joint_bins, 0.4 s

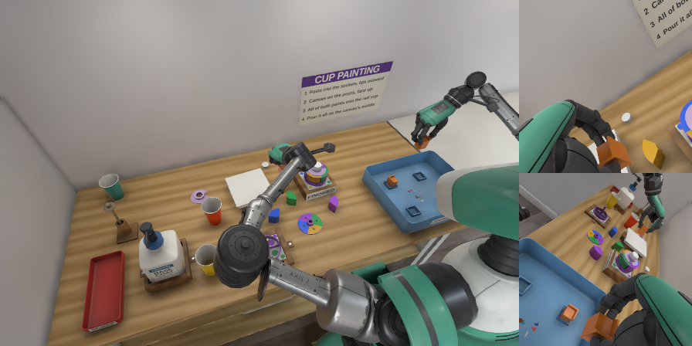R joints 91 55 -53 79 113 -100 -60, 532 -275 213, 1 0 -100, 0 100 0, 23, tips 15 27 124, 23 65 125, 6 66 124, -10 43 56, -22 42 51. L joints 132 59 -116 112 62 -60 68, 602 219 172, 18 0 -98, -98 -7 -18, 24, tips 15 -27 124, 24 -66 125, 6 -66 125, -10 -43 56, -22 -42 51. Torso joints 177. Base. Camera -23 481 848, 67 -19 -72, -30 -96 -3

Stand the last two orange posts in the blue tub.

128 128 128 129 128 128 129 23 128 128 128 128 128 128 128 128 128 128 128 128 128 128 128 128 129 128 128 128 128 128 24 129 128 129 128 128 128 128 128 128 128 128 128 128 128 128 128 117 84 128
